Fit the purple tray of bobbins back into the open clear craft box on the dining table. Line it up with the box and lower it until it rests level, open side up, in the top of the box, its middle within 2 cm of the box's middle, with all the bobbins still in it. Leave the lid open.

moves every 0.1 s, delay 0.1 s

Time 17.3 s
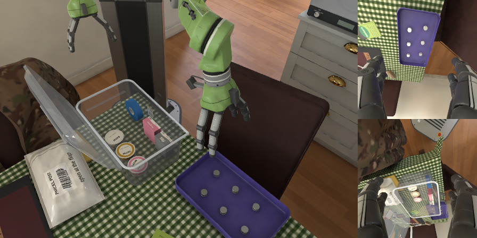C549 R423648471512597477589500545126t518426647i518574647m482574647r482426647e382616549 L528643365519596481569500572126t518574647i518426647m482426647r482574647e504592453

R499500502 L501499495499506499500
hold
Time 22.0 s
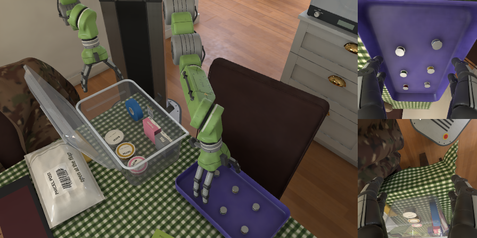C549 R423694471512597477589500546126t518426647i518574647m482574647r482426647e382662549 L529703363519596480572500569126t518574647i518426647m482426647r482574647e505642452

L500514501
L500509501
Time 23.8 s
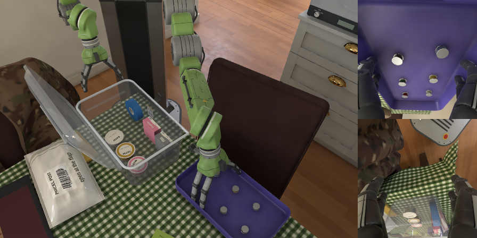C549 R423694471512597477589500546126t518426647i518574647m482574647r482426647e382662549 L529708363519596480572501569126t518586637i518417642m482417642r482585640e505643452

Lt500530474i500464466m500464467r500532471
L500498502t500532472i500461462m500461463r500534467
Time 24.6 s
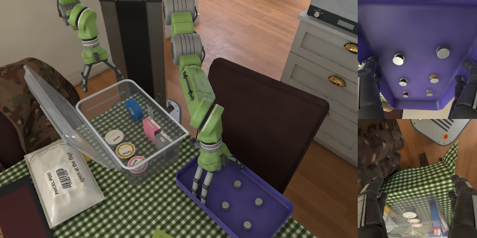C549 R423694471512597477589500546126t518426647i518574647m482574647r482426647e382662549 L529698363519596480572500569126t518588635i518419643m482419643r482587641e505642452

L500476501t500536463
L500485501t500536463i500453449r500538457
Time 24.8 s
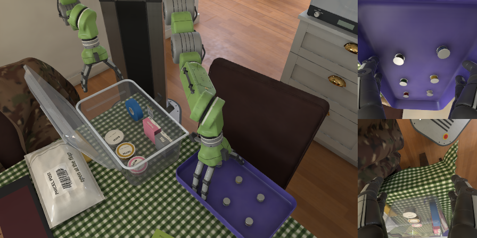C549 R423694471512597477589500546126t518426647i518574647m482574647r482426647e382662549 L529692363519596480572500569126t518588634i518420644m482420644r482588640e505640452

L500492501t500536463m500452447
Lt500536463i500452448r500537458
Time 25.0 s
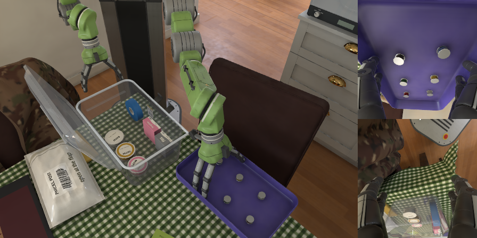C549 R423694471512597477589500546126t518426647i518574647m482574647r482426647e382662549 L529691363519596480572500569126t518588634i518420644m482420644r482588640e505639452

Lt500536463i500452447
Lt500536463
Lt500536463
Lt500536463r500537459
Lt500536463
Lt501536463
Lt501536463
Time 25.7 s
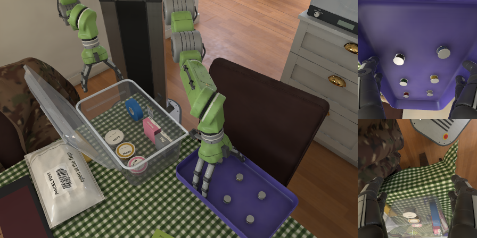C549 R423694471512597477589500546126t518426647i518574647m482574647r482426647e382662549 L529691363519596480572500569126t518588634i518420644m482419644r482588640e505639452

Lt501536463r500536460
Lt501536463
Lt501536463
Lt501536463
Lt501536463r500536461
Lt501536463
Lt501536463r500535461
Lt501536463
L499494501t501536463r500535462
L499486501t501536463
L498475502t501536463
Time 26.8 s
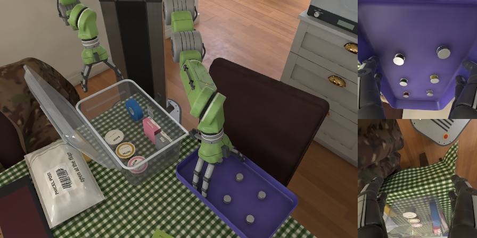C549 R423694471512597477589500546126t518426647i518574647m482574647r482426647e382662549 L529689363519596480572500569126t518588634i518420644m482419644r482588640e505638452

L496467504t501536463
L490458508t501536463r500534463
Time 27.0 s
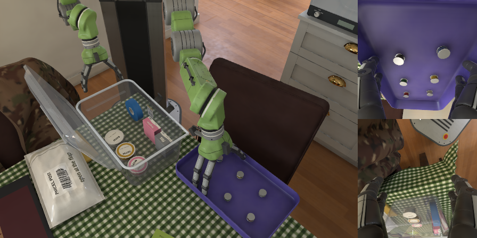C549 R423694471512597477589500546126t518426647i518574647m482574647r482426647e382662549 L528684364519596480572500569126t518588634i518420644m482419644r482588640e504637451

L484454512t501536463r500534463
L473460519500501500500t501536463r500534463
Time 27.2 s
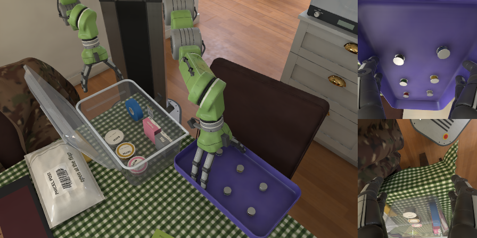C549 R423694471512597477589500546126t518426647i518574647m482574647r482426647e382662549 L526675365519596480572501569126t518588634i518420644m482419644r482588640e503635452

L463473527500502500500t501536463i500452447r500534464
L457486532t501536463r500533464
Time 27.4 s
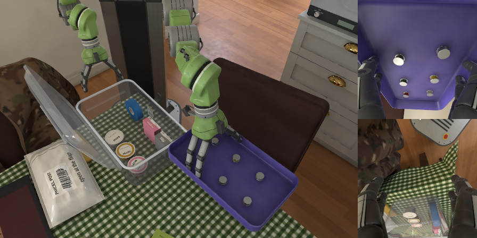C549 R423694471512597477589500546126t518426647i518574647m482574647r482426647e382662549 L519667370518596479573501568126t518588634i518420644m482419644r482588640e499636456

L454494533501502500500t501536463r500533464e478515521
L453499533501502500500t501536463r500533464
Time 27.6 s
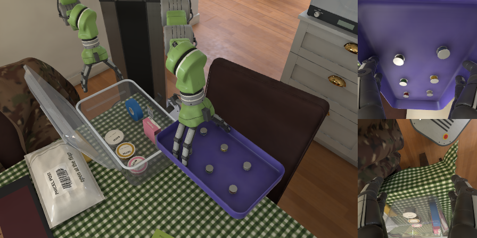C549 R423694471512597477589500546126t518426647i518574647m482574647r482426647e382662549 L510665376519596478574501568126t518588634i518420644m482419644r482588640e495639461

L453500533501502500500t501536463r500533465
Re500501500 L454500533t501536463r500532465e481502528
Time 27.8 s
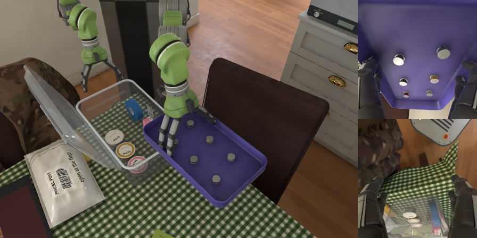C549 R423694471512597477589500546126t518426647i518574647m482574647r482426647e382663549 L500665383518596478575501566126t518588634i518420644m482419644r482588640e490642466

L454500534500501501500t501537463r500532466
L453500534500502501500r500532466
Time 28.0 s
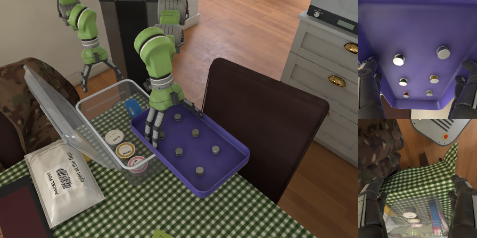C549 R423694471512597477589500546126t518426647i518574647m482574647r482426647e382663549 L488665391518596477575502566126t518588634i518419644m482419644r482588641e486642473

L453500534t501537463r500531466
L454500533501502500500r500531467
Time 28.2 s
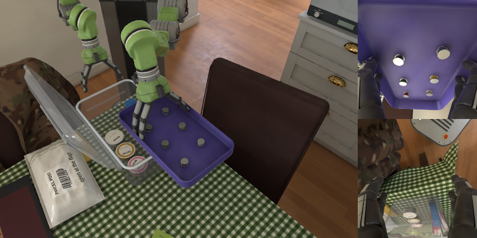C549 R423695471512597477589500546126t518426647i518574647m482574647r482426647e382663549 L481665397517596476576502565126t518588634i518419644m482419644r482588641e483643478

L455501532t501537463r500531467
L458502531500501501500r500530468
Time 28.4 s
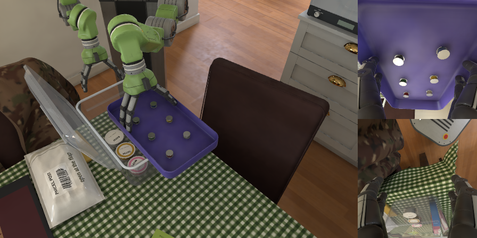C549 R422695471512597477589500546126t518426647i518574647m482574647r482426647e382663549 L471665403517596476577502564126t518588634i518419644m482419644r482588641e480643483

L461502529500501501500t501537463r500530468
L466503525r500529469
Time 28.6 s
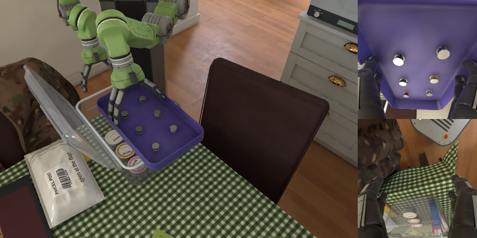C549 R422695471512597477589500546126t518426647i518574647m482574647r482426647e382663549 L462666409517596476577503563126t518588634i518419644m482419643r482587641e478643488

L471504521t501537463r500528469
L477506517r500528470
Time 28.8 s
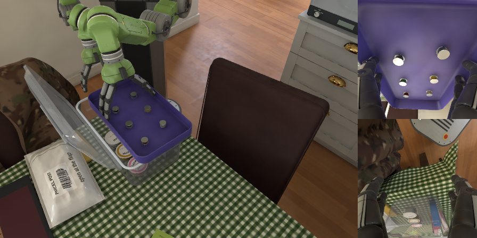C549 R422694471512597477589500546126t518426647i518574647m482574647r482426647e382663549 L455666414517596476578503563126t518588634i518419644m482419643r482587641e476642490

L482506514t501537463r500527471
L489506509r500526471
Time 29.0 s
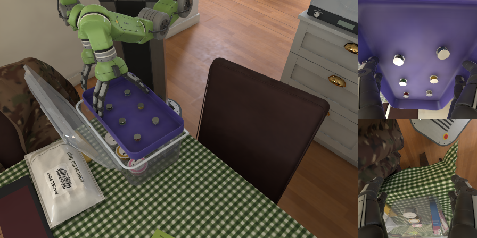C549 R422695471512597477589500546126t518426647i518574647m482574647r482426647e382663549 L451668417517596476577502563126t518588634i518419644m482419643r482587641e475642492

L495506505t501537463r500526472
L498504503r500525472
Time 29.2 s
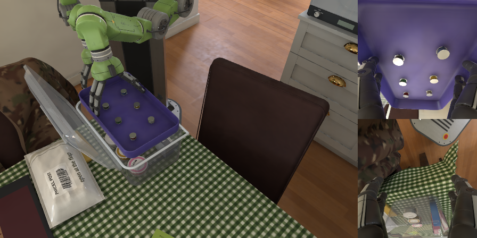C549 R422694471512597477589500546126t518426647i518574647m482574647r482426647e382663549 L449669419516596476578502563126t518588635i518419644m482419643r482587641e475643493

Lt501537463r500525472
Lr500526472
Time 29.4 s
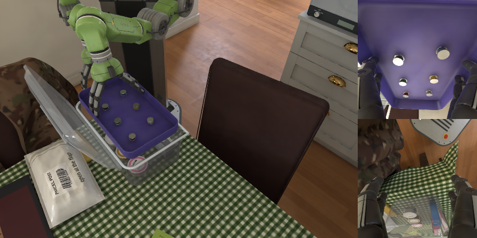C549 R422694471512597477589500546126t518426647i518574647m482574647r482426647e382663549 L448670419516596476578502563126t518588635i518419643m482419643r482587641e475643493

Lt501537463r500526472
L501499501r500526472
Lt501537463r500526472
L501499501r500526472
L502499501t501537463r500526472
Lr500526472
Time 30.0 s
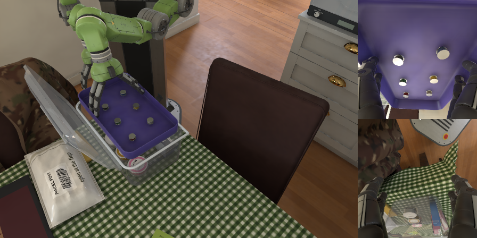C549 R422695471512597477589500546126t518426647i518574647m482574647r482426647e382663549 L448670419516596477578502563126t518588635i518419643m482419643r482587641e475643493

Lt502537463r500526472
Lr500526472
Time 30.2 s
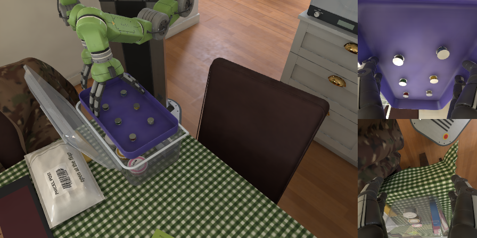C549 R422694471512597477589500546126t518426647i518574647m482574647r482426647e382663549 L449670419516596476578502563126t518588635i518419643m482419643r482587641e475643493

Lt502537463r500526472
Lr500526472
Lt502537463r500526472
Lr500526472
Lt502537463r500526472
Lr500526472
Lt502537463r500526472
Lr500526472
Lt502537463r500526472
Lr500526472
Lt502537463r500526472
Lr500526472
Lt502537463r500526472
Lr500526472
L500500502t502537463r500526472
L500503504r500526472
L500506504499500500500t502537463r500526472
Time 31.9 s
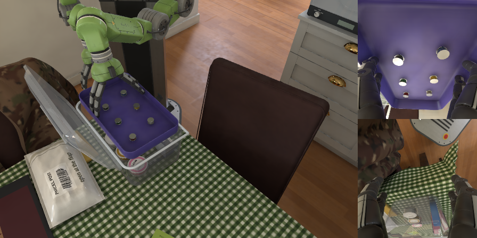C549 R422695471512597477589500546126t518426647i518574647m482574647r482426647e382663549 L449670419516596476578502563126t518588635i518419643m482419643r482587641e475644493

L500508502r500526472
L500511501t502537463r500526472
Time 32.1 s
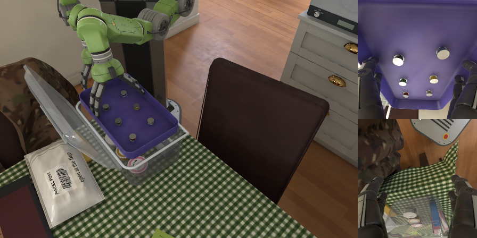C549 R422694471512597477589500546126t518426647i518574647m482574647r482426647e382663549 L449673420516596476578503563126t518588635i518419643m482419643r482587641e475645494

L500514501r500526472
L501515502t502537463r500526472
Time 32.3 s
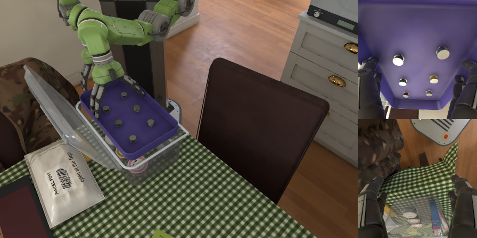C549 R422694471512597477589500546126t518426647i518574647m482574647r482426647e382663549 L448675420516596476578503563126t518588635i518419643m482419643r482587641e476647494

L501514501r500526472
L501513501t502537463r500526472
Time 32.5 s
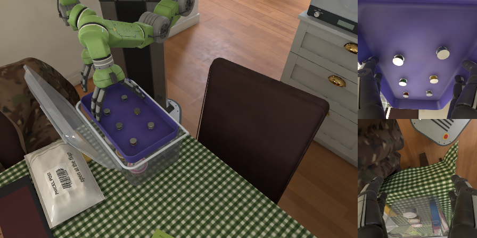C549 R422695471512597477589500546126t518426647i518574647m482574647r482426647e382663549 L449678420516596476578503563126t518588635i518419643m482419643r482587641e476649495

L501511501r500526472
L500509501t502537463r500526472
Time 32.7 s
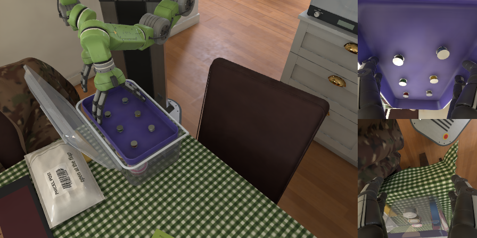C549 R422694471512597477589500546126t518426647i518574647m482574647r482426647e382663549 L449681420516596476578503563126t518588635i518419643m482419643r482587641e476651495

L500506501r500526472
L500503501t502537463r500526472
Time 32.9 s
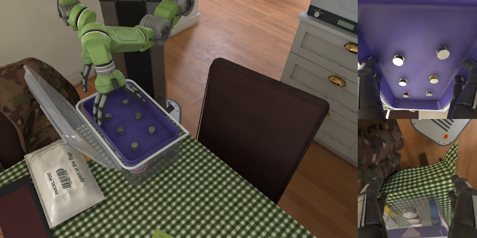C549 R422694471512597477589500546126t518426647i518574647m482574647r482426647e382663549 L449683420516596476578503563126t518588635i518419643m482419643r482587641e476652496

Lr500526472
Lt502537463r500526472
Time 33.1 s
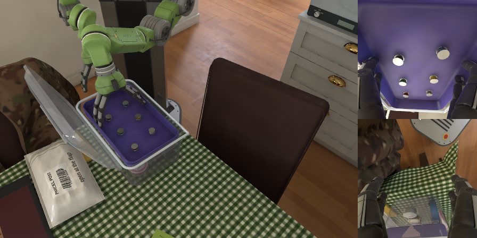C549 R422694471512597477589500546126t518426647i518574647m482574647r482426647e382663549 L449684420516596476578503563126t518588635i518419643m482419643r482587641e476652496

Lr500526472
Lt502537463r500526472
Lr500526472
Lt502537463r500526472
Lr500526472
Lt502537463r500526472
Lr500526472
Lt502537463r500526472
Lr500526472
Lt502537463r500526472
Lr500526472
Lt502537463r500526472
Lr500526472
Lt502537463r500526472
Lt500512493i500480486m500480486r500514488
Lt500507499i500485491m500486491r500508493
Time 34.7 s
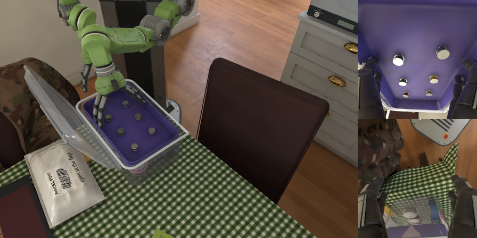C549 R422694471512597477589500546126t518426647i518574647m482574647r482426647e382663549 L449684420516596476578502563126t518588635i518419644m482419643r482587641e476652496

Lt500498505i500496497m500496497r500499499
Lt500490509i500504500m500504500r500494502
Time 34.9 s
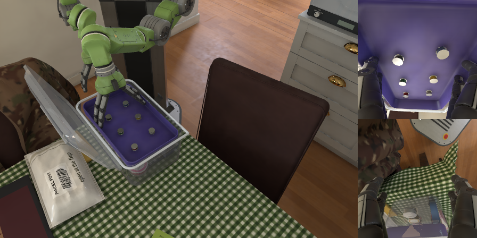C549 R422694472512597477589500546126t518426647i518574647m482574647r482426647e382663549 L449684420517596476578502563126t518587637i518419645m482419645r482585642e476651496

Lt500486509i500507502m500507502r500492504
Lt500489507r500490504
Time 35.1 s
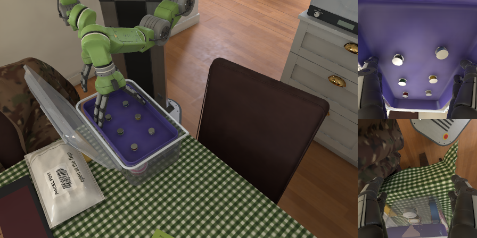C549 R422694471512597477589500546126t518426647i518574647m482574647r482426647e382663549 L449684420516596476578502563126t518582642i518420644m482420644r482583643e476652496

Lt500495503
Lt500496502m500502501
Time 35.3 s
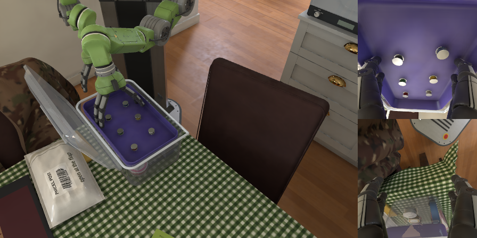C549 R422694471512597477589500546126t518426647i518574647m482574647r482426647e382663549 L449684420516596476578502563126t518577646i518425646m482424646r482577646e476652496

hold
R500498500 L500499500t500496501
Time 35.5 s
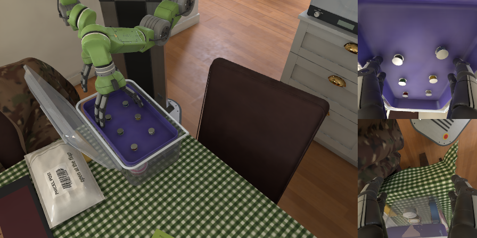C549 R422694472512597477589500546126t518426647i518574647m482574647r482426647e382663549 L449684420516596476578502563126t518576646i518426647m482425646r482574647e476652496

R500493500e501501499 L500494500e501493502
R500487501e500484501 L500486501t501496501e501485502
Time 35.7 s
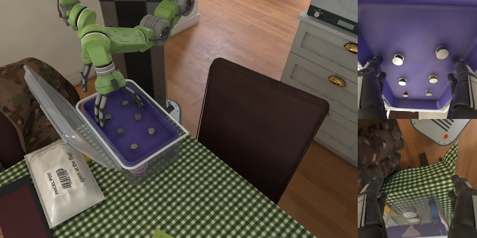C549 R422693471512596477589500546126t518426647i518574647m482574647r482426647e382663549 L448682420516596476578503563126t518573647i518426647m482425647r482574647e476650496

R501479501e499473502 L501479501t501500500e501479501
R501474501e499471501 L501473501t500502500e500475500
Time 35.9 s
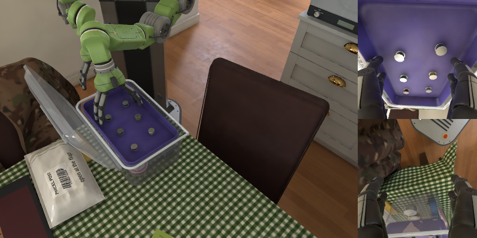C549 R422689471512597477589500546126t518426647i518574647m482574647r482426647e382657549 L448678420516596476578503563126t519572647i518426647m482425647r482574647e477646496

R501470501e501474499 L501470501e500473500
R500472501e501475499 L500472501e500474500
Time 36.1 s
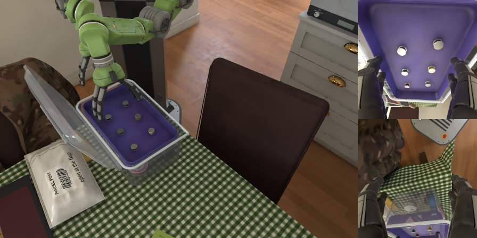C549 R422683471512597477589500546126t518426647i518574647m482574647r482426647e382651549 L449672420516596476578503563126t519574647i518426647m482425647r482574647e477640496

R500475501e500476500 L500475501e500476500
R500476501e500477500 L501475501e500476500
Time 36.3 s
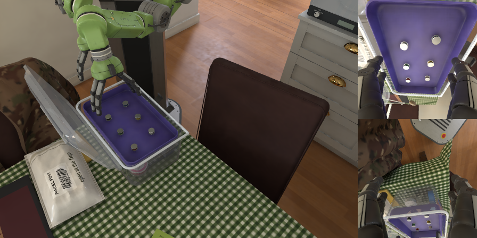C549 R422677471512597477589500546126t518426647i518574647m482574647r482426647e382646549 L448667420516596476578503563126t518574647i518426647m482425647r482574647e476635496

R501476501e500477500 L501476501e500477500
R501478501e500477500 L501478501e500478500
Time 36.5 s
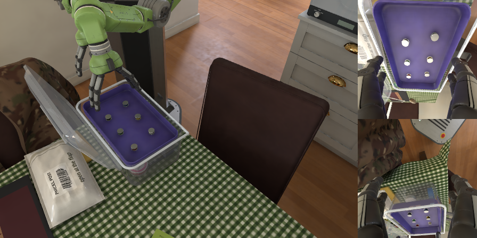C549 R422672471512597477589500546126t518426647i518574647m482574647r482426647e382641549 L449661420516596476578503563126t518574647i518426647m482425647r482574647e477630496

R501479501e500478500 L500478501e500478500
R500481501e500479501 L500480501e500479501
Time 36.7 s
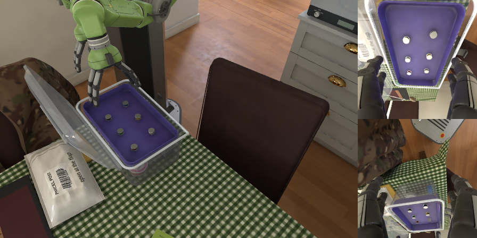C549 R422668471512597477589500546126t518426647i518574647m482574647r482426647e382637549 L449657420516596476578503563126t518574647i518426647m482425647r482574647e477625496

R500487501e499484502 L500487501e500485501
hold
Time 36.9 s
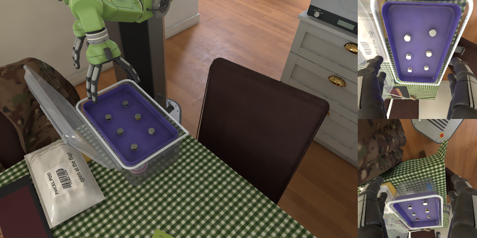C549 R422665471512597477589500546126t518426647i518574647m482574647r482426647e382633549 L448654420516596476578503563126t518574647i518426647m482425647r482574647e477622496

hold
hold
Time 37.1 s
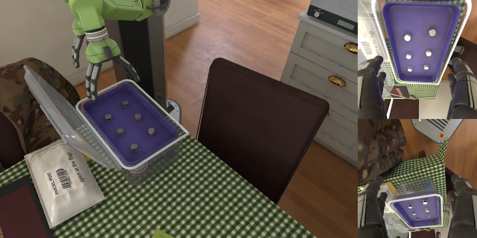C549 R422665472512597477589500546126t518426647i518574647m482574647r482426647e382633549 L448654420516596476578503563126t518574647i518426647m482425647r482574647e477622496

hold
hold
